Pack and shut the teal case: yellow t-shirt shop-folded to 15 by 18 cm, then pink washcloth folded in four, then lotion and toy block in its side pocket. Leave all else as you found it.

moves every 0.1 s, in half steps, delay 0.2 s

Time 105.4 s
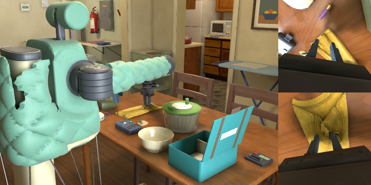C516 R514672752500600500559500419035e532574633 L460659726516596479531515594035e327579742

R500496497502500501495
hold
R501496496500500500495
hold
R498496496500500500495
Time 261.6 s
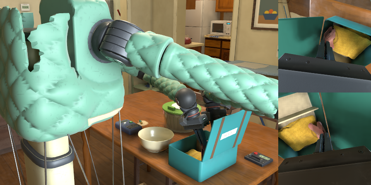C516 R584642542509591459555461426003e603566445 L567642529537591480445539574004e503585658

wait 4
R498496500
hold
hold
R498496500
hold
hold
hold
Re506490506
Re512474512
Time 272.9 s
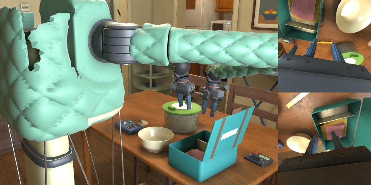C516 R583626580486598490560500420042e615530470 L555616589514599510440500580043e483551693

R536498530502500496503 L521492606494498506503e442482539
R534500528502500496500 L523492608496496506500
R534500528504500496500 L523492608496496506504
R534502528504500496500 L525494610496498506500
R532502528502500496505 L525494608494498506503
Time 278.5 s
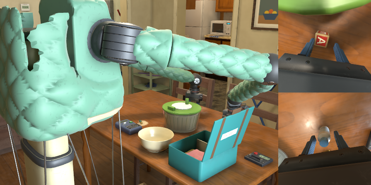C516 R626669615500600500560500420052e614552504 L589669706496600492434503575059e473570694

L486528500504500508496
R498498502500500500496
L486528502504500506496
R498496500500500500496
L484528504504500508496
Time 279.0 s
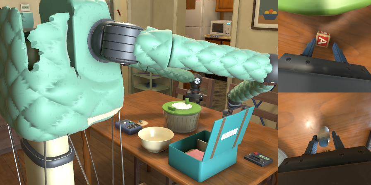C516 R626669615500600500560500420044e614552504 L590669706496600492434503575049e473570694

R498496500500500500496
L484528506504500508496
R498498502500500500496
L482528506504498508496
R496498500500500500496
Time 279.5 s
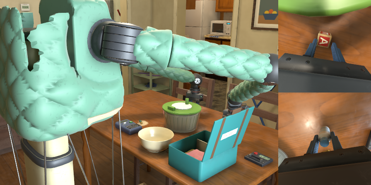C516 R626669615500600500560500420035e614552504 L590669705495600491435503576044e473570694

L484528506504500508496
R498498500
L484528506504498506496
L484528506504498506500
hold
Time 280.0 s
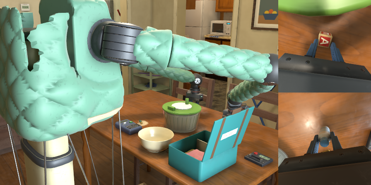C516 R626669615500600500560501420035e614552504 L590669706495600491434503575038e473570694

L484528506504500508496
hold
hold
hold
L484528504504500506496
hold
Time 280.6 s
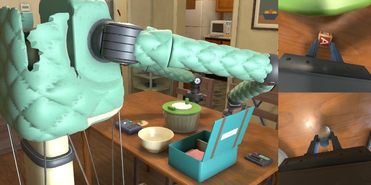C516 R626669615500600500560500420035e614552504 L589669706495600492434503575036e473570693

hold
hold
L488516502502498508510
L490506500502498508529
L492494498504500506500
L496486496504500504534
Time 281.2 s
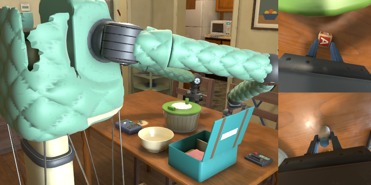C516 R626669615500600500560500420035e614552504 L589669706494599492434503575036e473570694

L498480494
L498482494
hold
hold
L498496500
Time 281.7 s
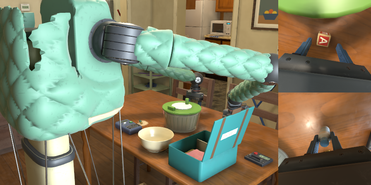C516 R626669615500600501560501420035e614552503 L589667705492599493434500575076e473569695

hold
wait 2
L496504498
L496512496
L498518494
L498518494
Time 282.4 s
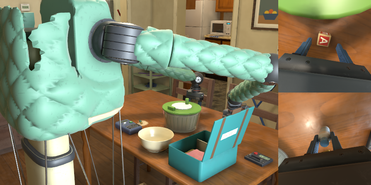C516 R626669615500600500560500420035e614552503 L589667705492599493434500575076e473569694

hold
hold
L498496498
hold
L498498498500500500496
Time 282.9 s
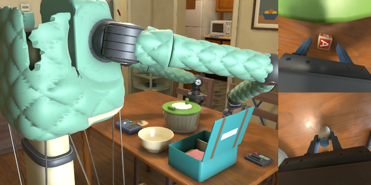C516 R626669615500600500560500420035e614552503 L589670704492599493434500575076e474571693

L498502500
L498508500500500500496
L496510500e528512476
L498506498500500500497
L498500500
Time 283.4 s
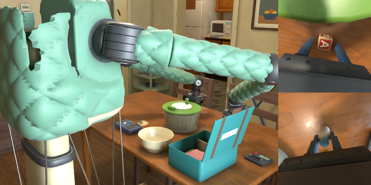C516 R626669615500600500560500420035e614552503 L589672704492599493434500575068e475571692

hold
L496498502500500500496
hold
L496498500500500498496
hold
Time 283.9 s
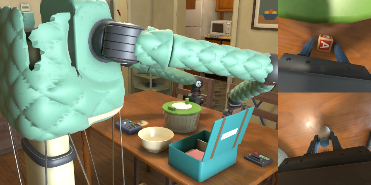C516 R626669615500600500560500420035e614552503 L589673704492599493434500575061e475571692

L498496500500500500496
hold
L498496498500500500496
hold
L496498500500500500496
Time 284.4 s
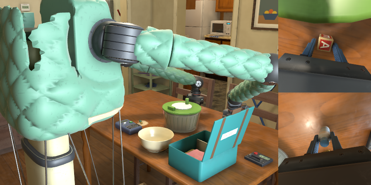C516 R626669615500600500560500420035e614552503 L589673704492599493434500575049e475571692

hold
L498496500500500500496
hold
L498496500500500500496
hold
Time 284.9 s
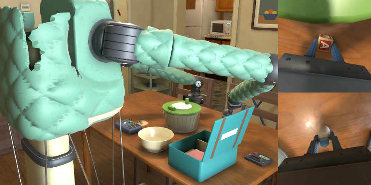C516 R626669615500600500560500420035e614552503 L589673704492599493434500575040e475571692

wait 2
R498490500 L498490500500500498496
R498482500 L498480500
R498468500 L498466502500500500500
R496460500 L500456502
R496454498 L500446502
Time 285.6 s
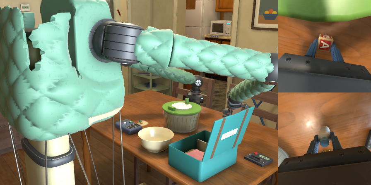C516 R626666615500600501560501420035e614550502 L590670704492599493434500575039e474570693

R496454498 L500440502e516480496
R496450498 L500430500e516472500
R492448496 L500420498e514472500
R488444490 L502410496e514470500
R484440486 L502404494e516466500
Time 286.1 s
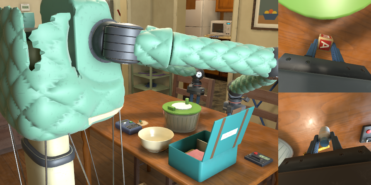C516 R625654615500600501560501420035e615545499 L590654704492599493434500575039e472562698

R478444482 L504404492e520468498
R474446480 L504408488e520468496
R466452474 L498414478e516470498
R458456464 L490420464e506472502
R445458451 L481422446
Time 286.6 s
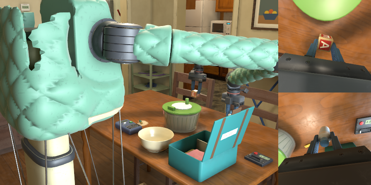C516 R620641610500600501560501420035e616537491 L592630702492599493434500575039e470550702

R435462443 L473426432
R431470441 L469436422
R433476443498500500500e498490466 L469452420
R441486449e498492476 L471472420
R446494455 L473486424
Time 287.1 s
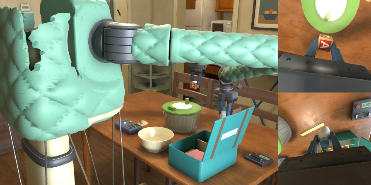C516 R604633596500600501560500420035e616533477 L585613684493600494434500575039e464543706

R450502457 L475494424e510506494
R452504457 L475494418e516504492
R454506462 L475492416
R454508464 L475494414
R460512468 L477496424
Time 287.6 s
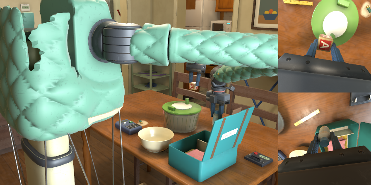C516 R592633584500600500560500420035e615533468 L579611663492599494434500575039e463543706

R468514474 L479496432
R476512482 L485496448
R484508488 L488498462
R490504494e502502508 L492498480
Re502500512 Le512500494
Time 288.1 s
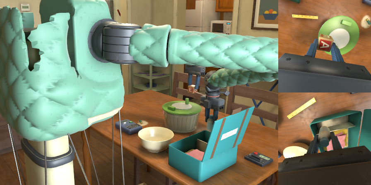C516 R585637578500600500560500420035e614535464 L575611647492599493434500575039e465545705

hold
hold
hold
Re504488518
Re506470528
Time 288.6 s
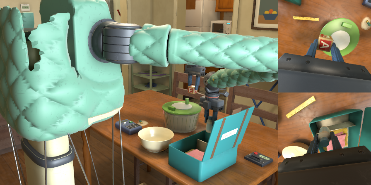C516 R585637578500600500560500420035e614535464 L575611646492599493434500575039e466544705

Re508456532
Re508458532
Re506462532 Le510510494
hold
Re502494520
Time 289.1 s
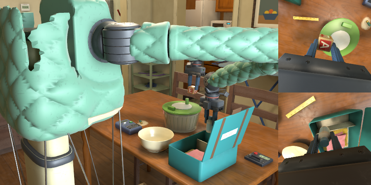C516 R585637578500600500560500420035e615527468 L575611646492599493434500575039e466544705

hold
hold
hold
hold
R496504502
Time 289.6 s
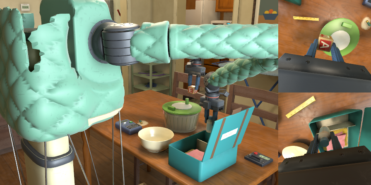C516 R585637578500600500560500420035e615523470 L575611646492599493434500575039e466544705

R496512506
R496522506
R496528506
R496534502e504518528
R498538500
R498540500
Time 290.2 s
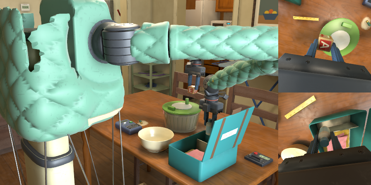C516 R585642579500600500560500420035e616526473 L575611646492599493434500575039e466544705

R496544500
R496542500
R498542500
R498538500e502522522
R496534500
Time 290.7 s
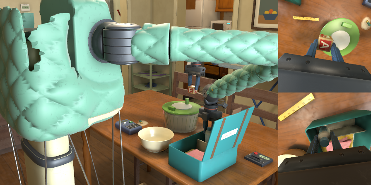C516 R585655579500600500560500420035e616533477 L575611646492599493434500575039e466544705

R498528500
R496524500
R496518500
R498514500
R498512500
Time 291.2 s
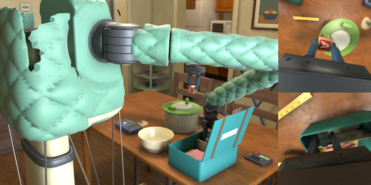C516 R584664579500600500560500420035e616537480 L575611646492599493434500575039e466544705

R498510500
R498506500
R498502500
hold
hold
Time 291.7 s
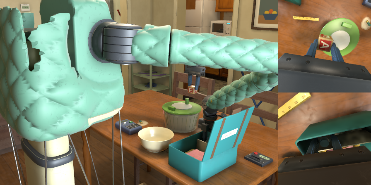C516 R585667579500600500560500420035e616539481 L575611646492599493434500575039e466544705

hold
R496498500
R496500500500500500511
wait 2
R498496500
hold
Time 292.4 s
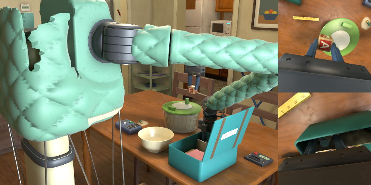C516 R585668579500600500560500420046e616539481 L575611646492599493434500575039e466544705

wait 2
R498492500
R498484500
R496472500e502484508
R496462498
R498452500
R498446498
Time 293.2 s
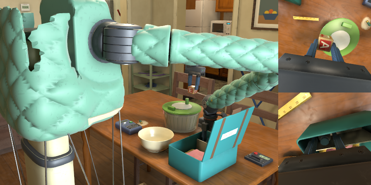C516 R584664579500600500560500420046e616536480 L575611646492599493434500575039e466544705

R496438500
R498434500e500472494
R498454500e500480504
hold
R496498500
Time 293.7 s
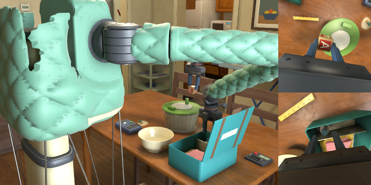C516 R585651579500600500560500420046e616530475 L575611646492599493434500575039e466544705

hold
hold
hold
R496476500500500500503
R496454498 L496496498
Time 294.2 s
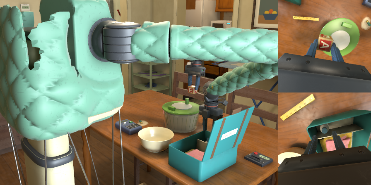C516 R585649579500600500560500420046e616529475 L575611646492599493434500575039e466543705

R494430498e498468490 L496496494e510508494
R492414496500500500504e498460486 L496496492e514512492
R492406496502492500500e496458478 L496498490e514510492
R492406492504484502505e492462472 L496498486
R492404486506476502500e490462456 L496498478
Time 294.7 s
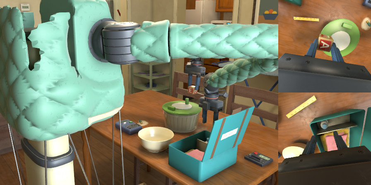C516 R584634578500600501561500420053e615520469 L575611644492599493434500575039e466544705

R494406478506470502505e487470450 L494500474
R496404472508466504500e483470440 L492502466
R496408468508466504504e481476432 L492504462
R500410464508466504500e477480432 L494502458
R500420462508466504504e477490434 L494506456
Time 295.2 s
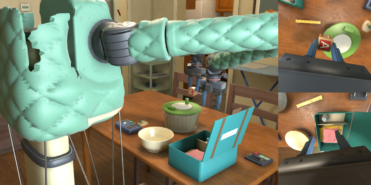C516 R583610573497600507578507438067e610510451 L574612638492599493434500575039e469545703

R500432462508468504500e477500436 L496506454
R502442462510468502503e475502438 L499504452
R504450460514468502500e469508432 L501510446
R504450458516470502503e465516426 L505506442
R506452454516470502500e463520424 L509504434
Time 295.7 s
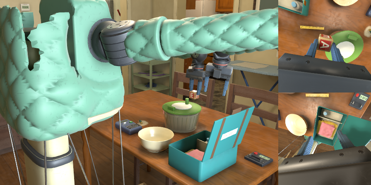C516 R584591563491599514593513466074e602510431 L574614625492599493434500575039e475547699

R509456452516470502503 L511506428
R513460450518470502500 L513508426
R513464448518470502503 L515512424
R513466448516470502500 L517512422
R513472450516470500500 L517514424
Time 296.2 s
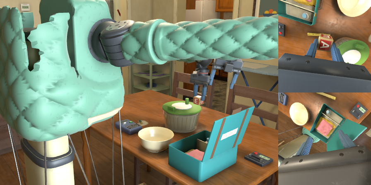C516 R587580550484595526598518495083e589517409 L577617607492599493434500575039e486551691

R513480450518470500500 L519516430e555516449
R513486450518470502500 L523516434e553514449
R513496452520472500500 L523518436500504498500e551518447
R510506454522474498503 L521526440e547524446
R510514454524476498500 L523532444500506500500e545524444
